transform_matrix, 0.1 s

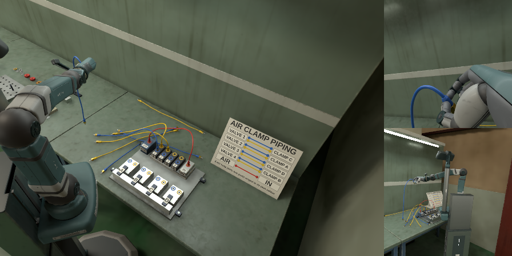R 168 519 540, -31 78 -54, 84 49 24, 0, tips 18 36 106, 19 57 108, 6 45 62. Base. Camera 300 -563 1156, 27 66 -70, 95 -30 9
matrix: -0.456 0.836 -0.305 0.168 0.381 0.493 0.782 0.519 0.804 0.240 -0.543 0.540; gripper: 0.000; thumb: 0.018 0.036 0.106; index: 0.019 0.057 0.108; middle: 0.006 0.045 0.062
base: 0.000 0.000 0.000

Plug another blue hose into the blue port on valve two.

matrix: -0.536 0.819 -0.206 0.203 0.333 0.429 0.839 0.514 0.776 0.381 -0.503 0.516; thumb: 0.021 0.056 0.094; index: 0.023 0.038 0.094
